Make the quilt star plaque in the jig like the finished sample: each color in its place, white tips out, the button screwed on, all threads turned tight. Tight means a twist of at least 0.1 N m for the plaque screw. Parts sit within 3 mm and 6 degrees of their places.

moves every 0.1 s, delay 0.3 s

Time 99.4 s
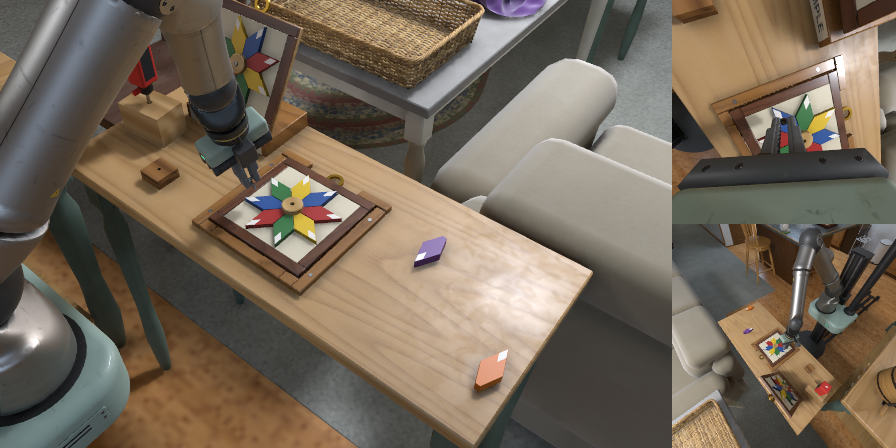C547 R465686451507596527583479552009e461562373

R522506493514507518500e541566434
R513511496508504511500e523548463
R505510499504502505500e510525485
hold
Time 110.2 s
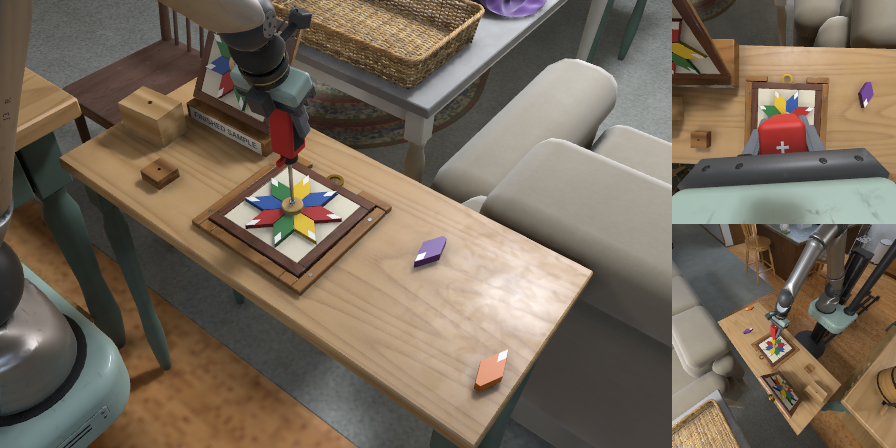C547 R481656448519594528584499446042e433545371

hold
R500507500
hold
hold
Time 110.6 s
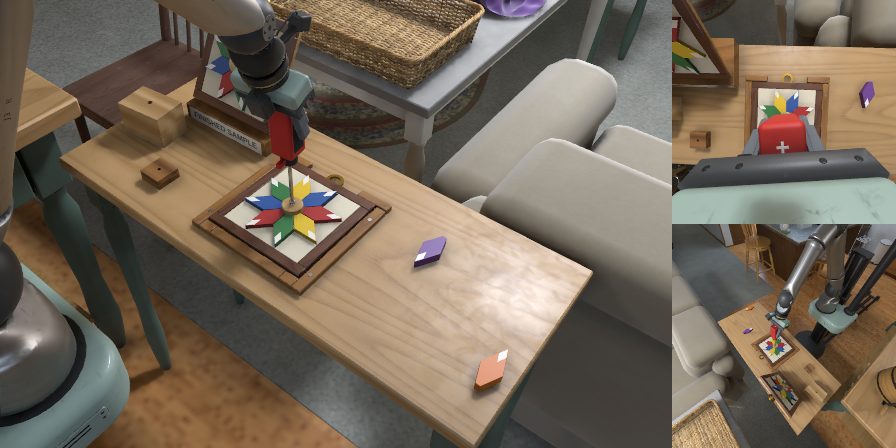C547 R481656448519594529584500446042e433545371

hold
hold
R500507499
hold
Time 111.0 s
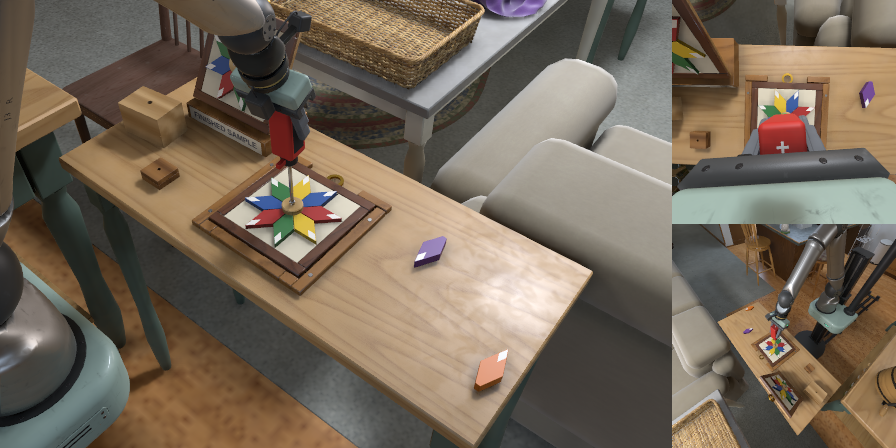C547 R481656448519594528584500446042e433545371

hold
hold
hold
hold
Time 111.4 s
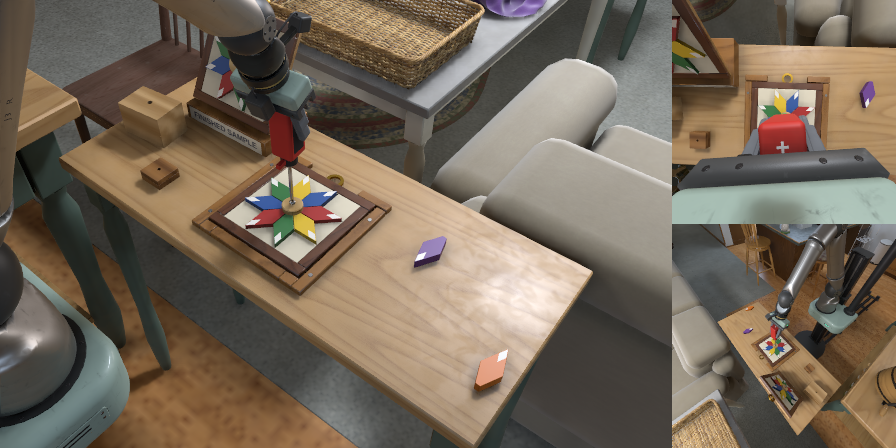C547 R481657448519594529584500446042e433545371

R500506500
hold
R500506500
R500506499
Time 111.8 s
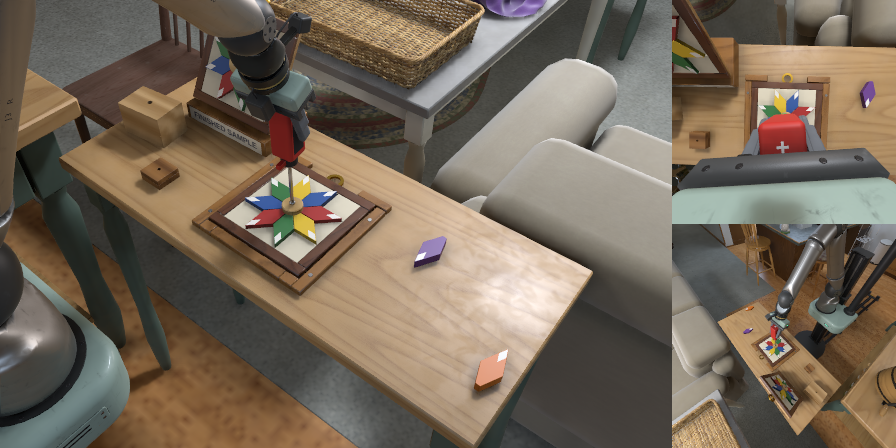C547 R481657448519594528584500446042e433545371

hold
R500506499
R500506500
hold
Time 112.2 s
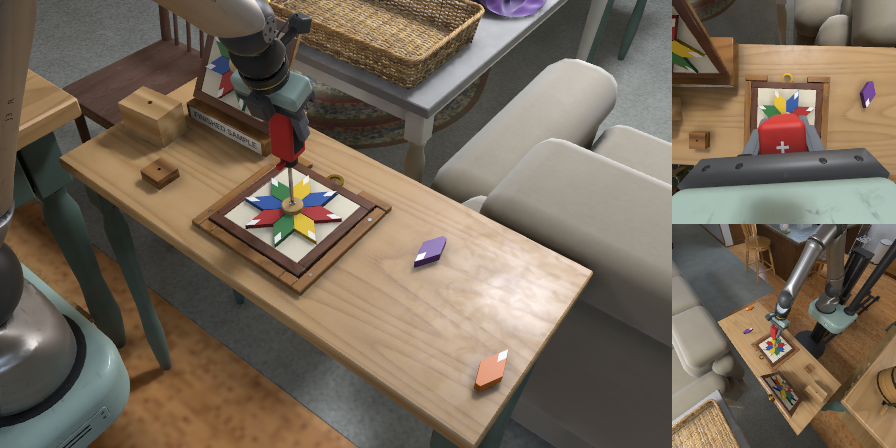C547 R481657448519594529584500446042e433545371

hold
R500505499
R500506499
hold
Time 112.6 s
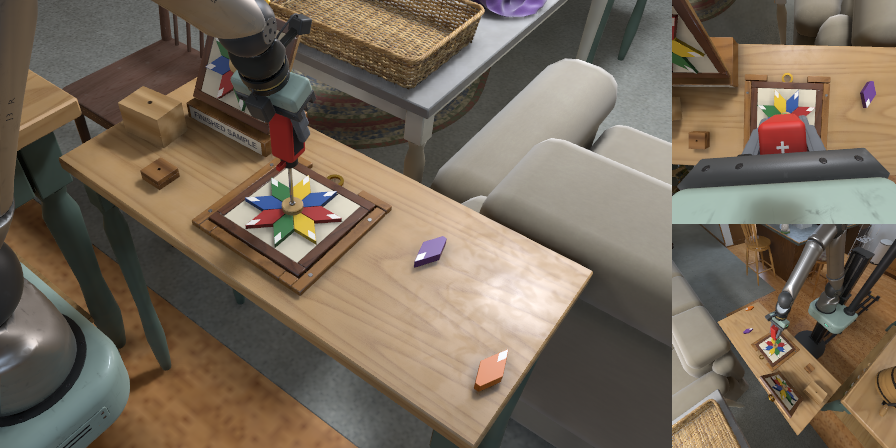C547 R481657448519594528584500446042e434545372

hold
hold
hold
hold
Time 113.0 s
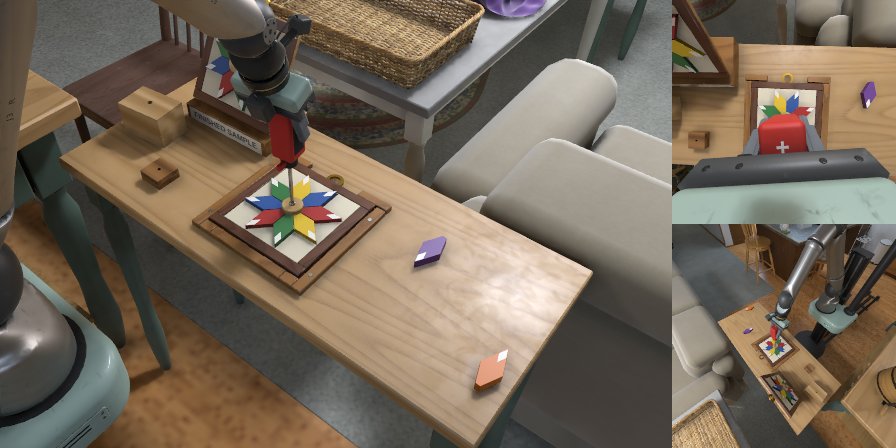C547 R481657448519594529584500446042e434545371

hold
hold
R501504499500502500500
R500501499500500500500
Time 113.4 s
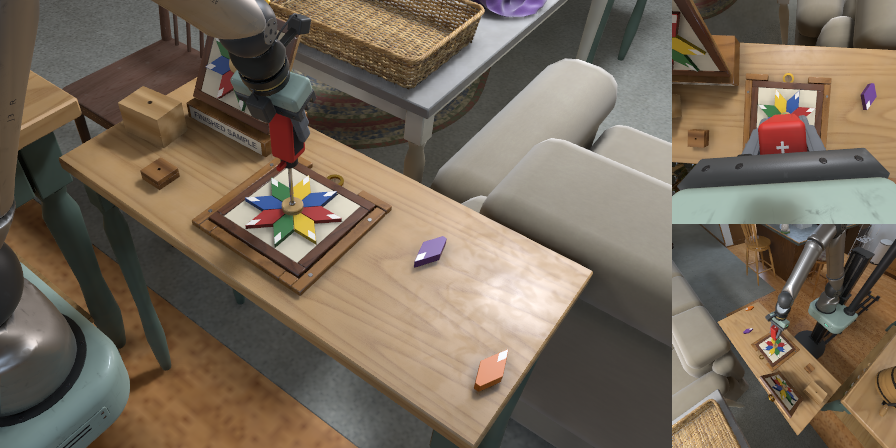C547 R481657448518594529585499448042e434545371

R500500499500497500500
R500498500500494500500
R500496500499495500500
R500494500
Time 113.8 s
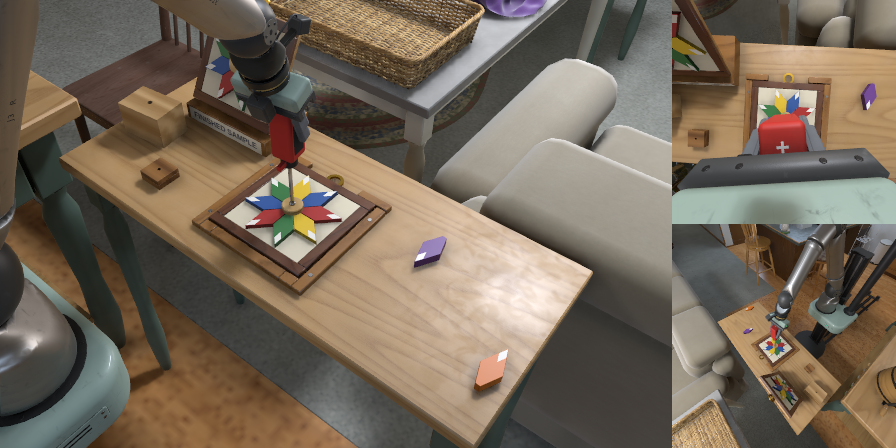C547 R481657448517594530587500450042e434545371

R500495500
hold
hold
hold
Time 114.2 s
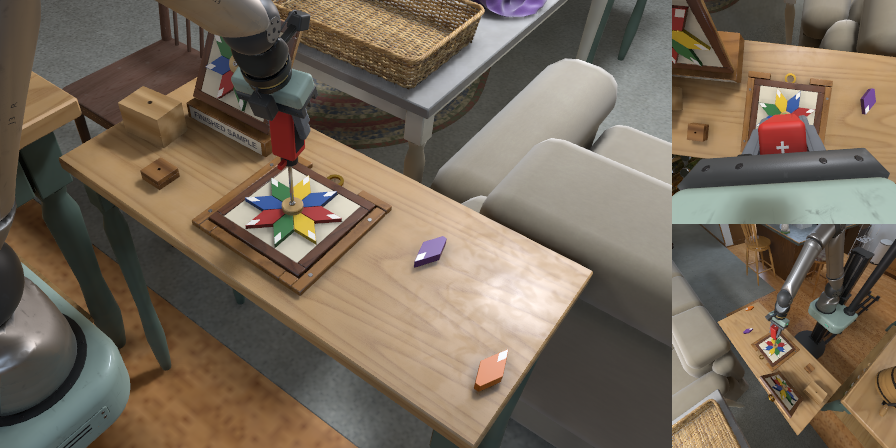C547 R481656448516594529588499453042e434545370

R499490500
R497480502
R488474510
R479474518500501500500
R470481526
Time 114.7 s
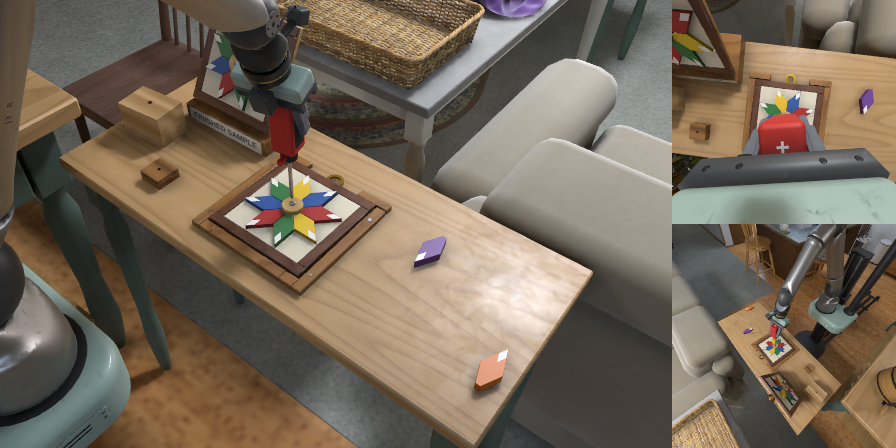C547 R480652449516594529588499453042e432544368

R465488530500501500500
R462494532e496501513
R462496532501501500500
R462498532501502500500
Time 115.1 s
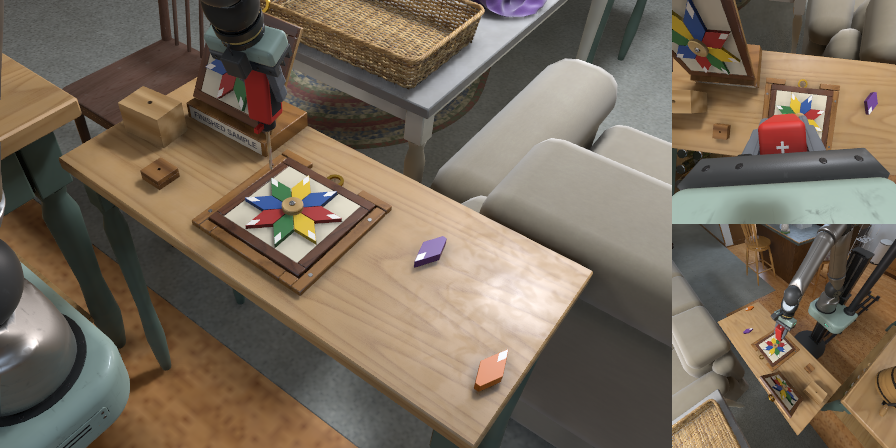C547 R468643459517594529588499452042e425542371

R461498533
R462497533501501500500
R463497532
R462497532500501501500
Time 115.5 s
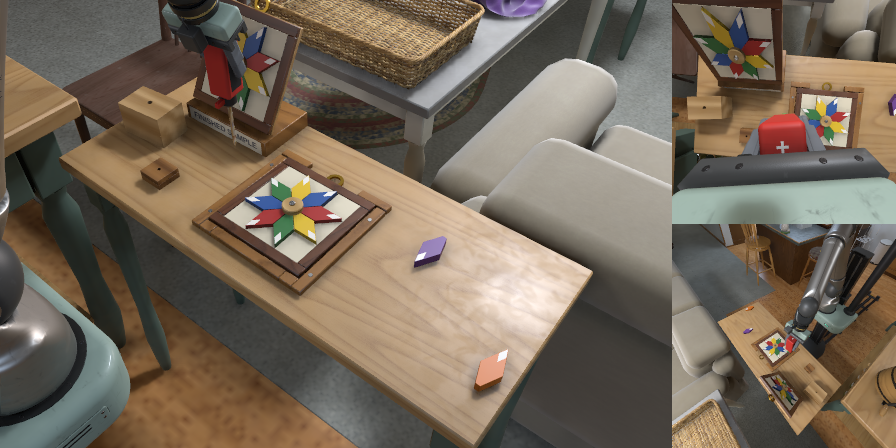C547 R451642474518594529587499450042e424544379

R462497532500502501500
R462497532
R462497532501501500500
R462498532
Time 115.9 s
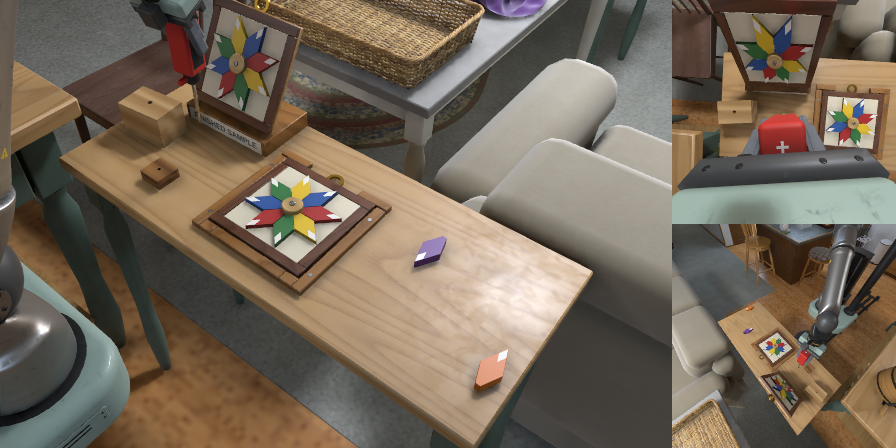C547 R434641489518594529585500448042e422547390

R464499530500501500500e493515528
R467503528500501500500e493516528
R471507525501501500500e491516526
R480510517
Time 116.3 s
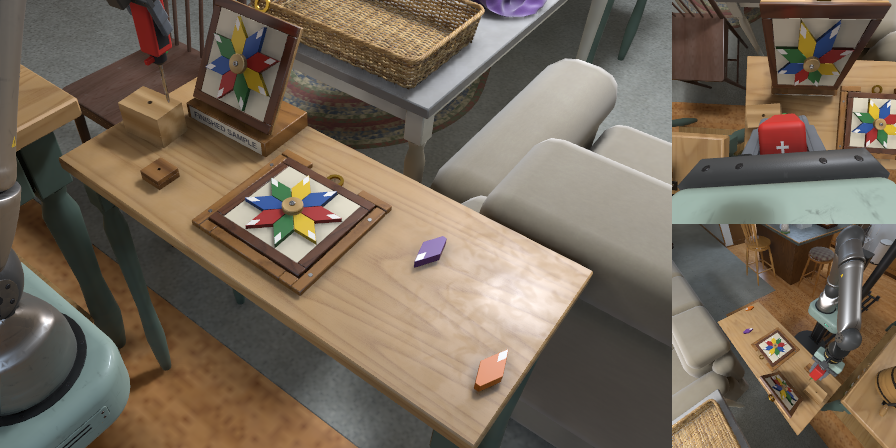C547 R418641503518594529585500447042e419553403

R490511508
R497507502
hold
hold
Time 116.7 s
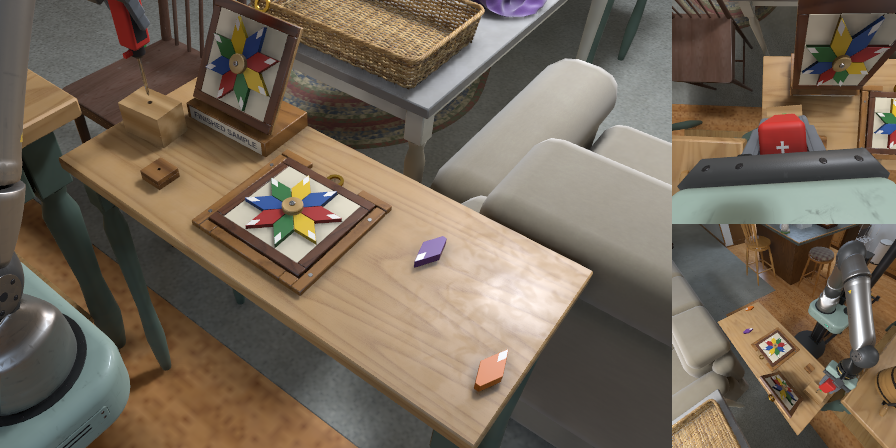C547 R409645511519594529584500446042e416559411

hold
R500505500499500500500
R501512500
R501519501
R500523500
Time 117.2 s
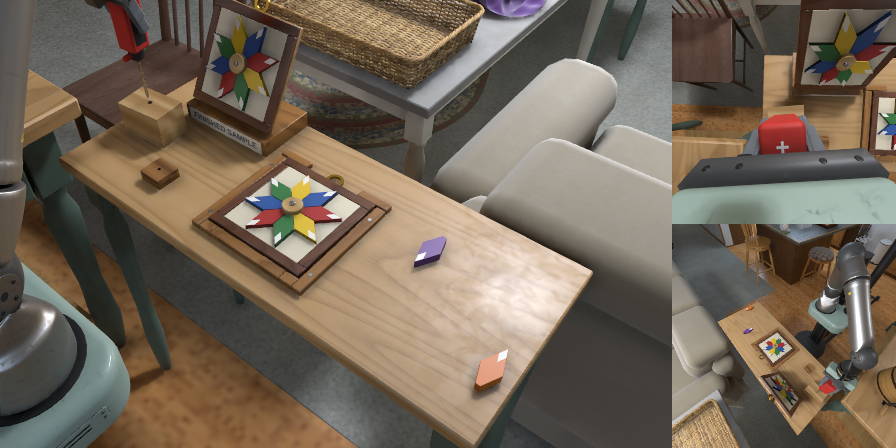C547 R409646511518594529584500446042e416559412

R500526500
R500527499
R500521499
R500514499
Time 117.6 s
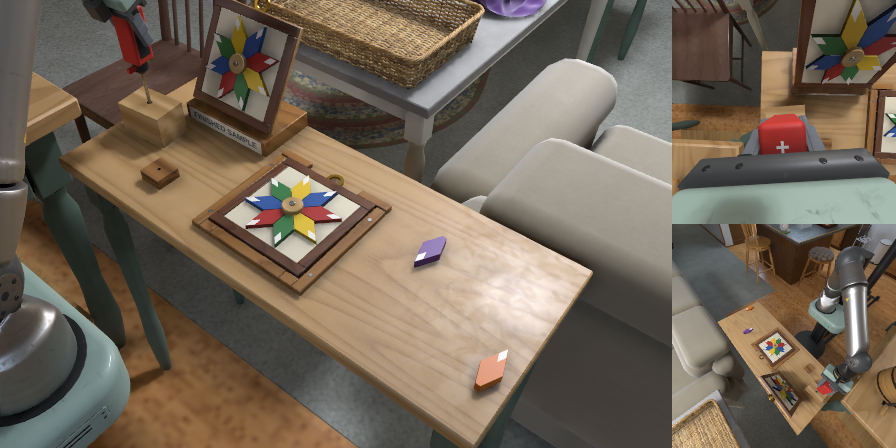C547 R409656512519594528584500446042e416562416

R500507499
R500501500
hold
hold
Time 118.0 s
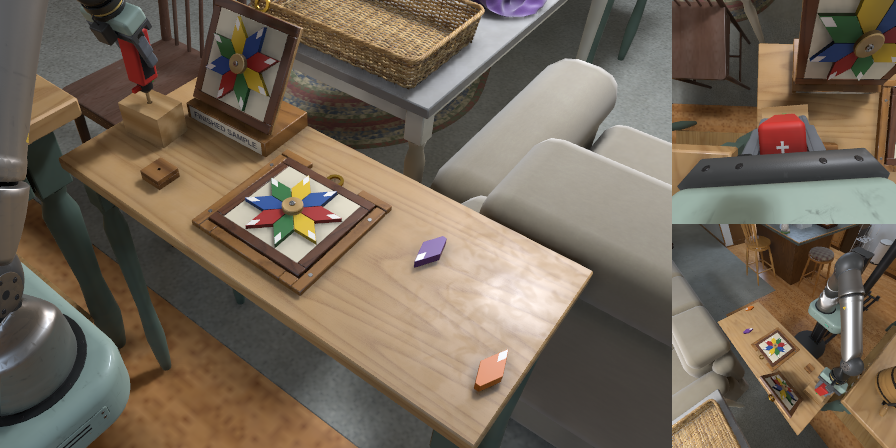C547 R409665512519594529584500446042e415564418

hold
R500500500500500500528
hold
hold
hold
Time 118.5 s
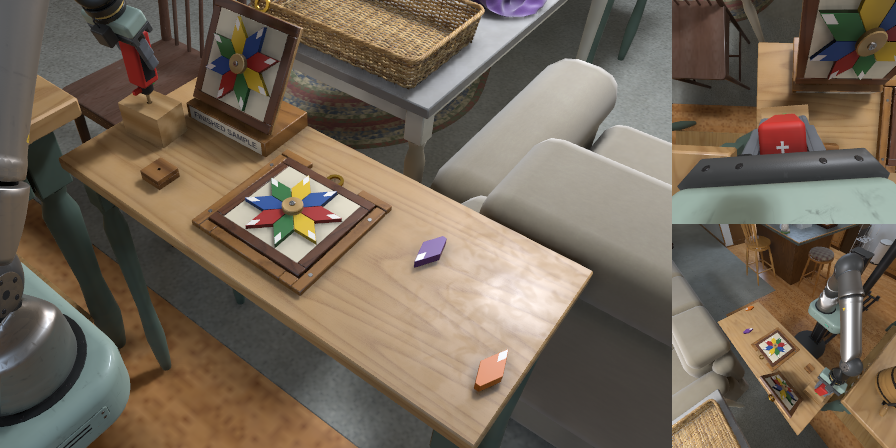C547 R409664512519594529584500446060e415564418

R500499499
R498493496
R495486492
R492478487
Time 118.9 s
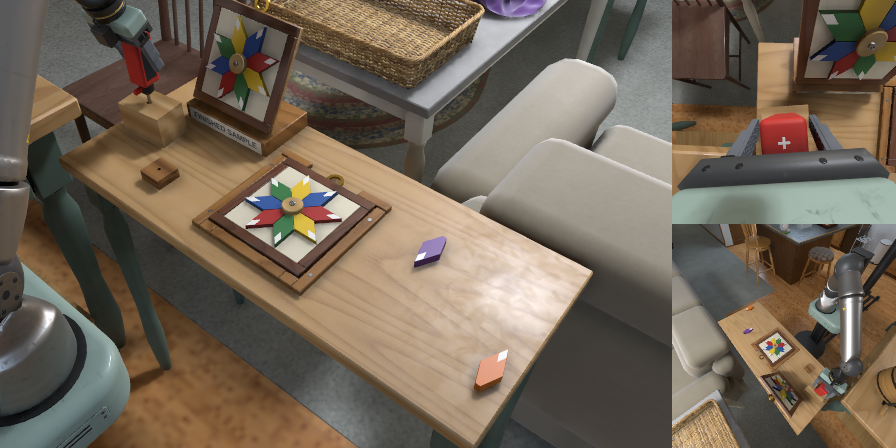C547 R409664512519594528584500446070e415564418

R490471483
R488467481
R487467481
R488469482
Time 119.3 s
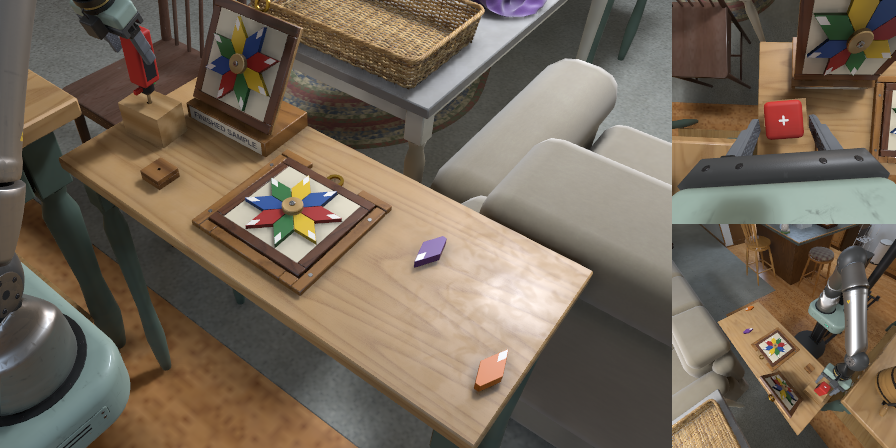C547 R406655506519594529584500446070e414558411

R489471483e497487480
R492478487
R495486492
R497493497
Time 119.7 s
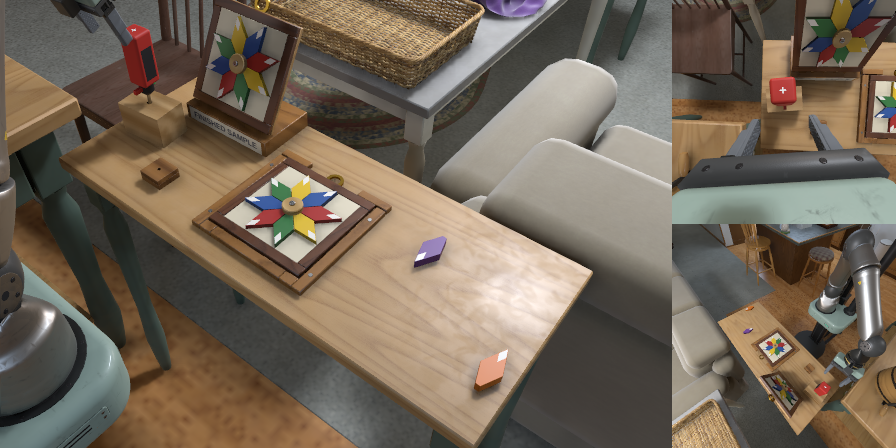C547 R400641498519594529584500446070e411550401

hold
hold
hold
hold
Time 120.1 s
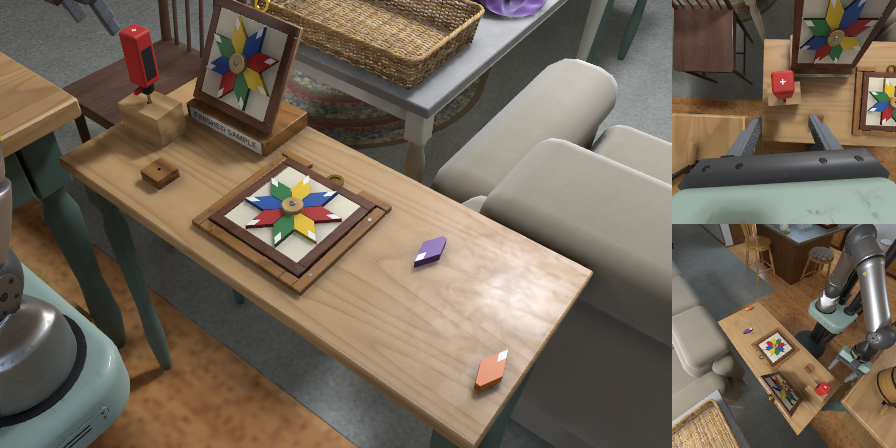C547 R399637496519594529584500446070e410549398

hold
hold
hold
hold
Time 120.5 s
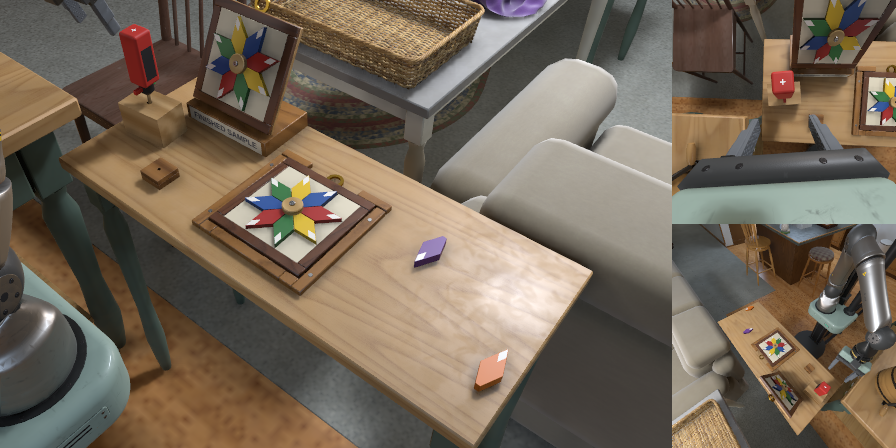C547 R399637496519594528584500446070e410549398

hold
hold
hold
